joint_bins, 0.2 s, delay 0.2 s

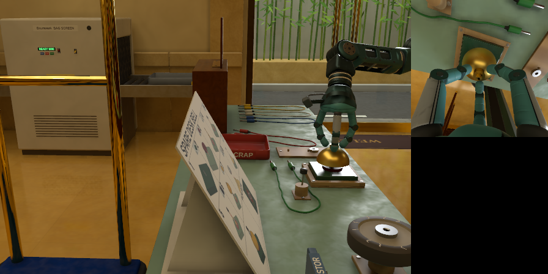R joints 37 37 61 34 -77 120, 543 -270 981, 0 0 -100, -93 -38 0, 34, tips 0 -26 153, 22 12 153, -22 13 153. Torso joints 830. Base. Camera 1582 106 1323, -75 -59 -29, -62 78 0

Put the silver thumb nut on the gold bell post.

128 128 132 127 124 131 64 128 128 128 128 128 128 128 128 128 128 128 128 128
